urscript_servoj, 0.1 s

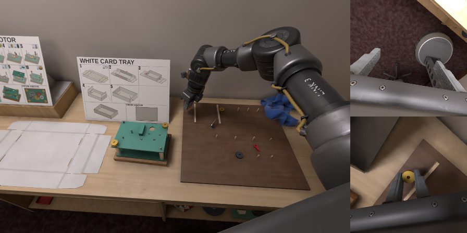R joints 92 23 -123 64 -49 11 -72, 680 -259 61, 19 11 -98, 50 -87 0, 23. L joints 4 123 4 139 -68 27 145, 296 459 311, 0 0 -100, 0 -100 0, 110. Torso joints 756. Base. Head -17 48. Camera 126 -23 650, 64 -19 -75, -29 -96 0
servoj([1.6089, 0.3946, -2.1449, 1.1246, -0.8570, 0.2002, -1.2557]) # right
rq_move(203) # right
servoj([0.0638, 2.1495, 0.0765, 2.4292, -1.1916, 0.4707, 2.5253]) # left
rq_move(0) # left
set_torso([0.756])
set_base([0.000, 0.000, 0.0000])
set_head([-0.2945, 0.8420])

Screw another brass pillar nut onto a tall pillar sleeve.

servoj([1.6937, 0.4764, -2.0856, 1.4251, -0.9354, 0.0820, -1.1099]) # right
rq_move(255) # right
servoj([0.0637, 2.1490, 0.0759, 2.4283, -1.1919, 0.4703, 2.5240]) # left
set_base([0.000, 0.000, 0.0003])
set_head([-0.2955, 0.8423])
